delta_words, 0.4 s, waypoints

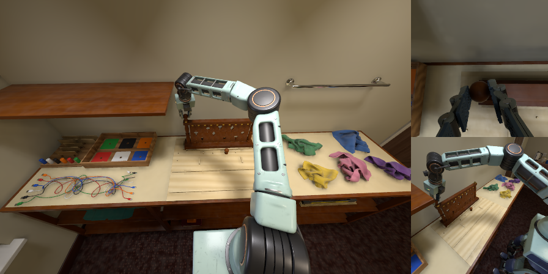R -126 510 707, -12 90 41, 96 0 29, 31. Base. Camera 812, 0 70 71, 100 0 0

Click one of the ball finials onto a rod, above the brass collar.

R up 3 tipaway 0 open 15 B500500500
